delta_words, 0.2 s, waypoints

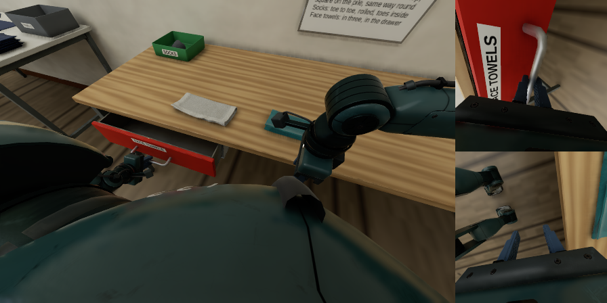R 172 338 175, 2 100 6, 40 -6 92, 48. L -343 566 348, 10 63 77, -22 77 -60, 14. Base. Head 20 55. Camera 1270, 0 82 57, 100 0 0

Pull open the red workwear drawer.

R near 1 tipaway 0 L left 14 up 1 near 39 tipaway 0 close 13 B500500500
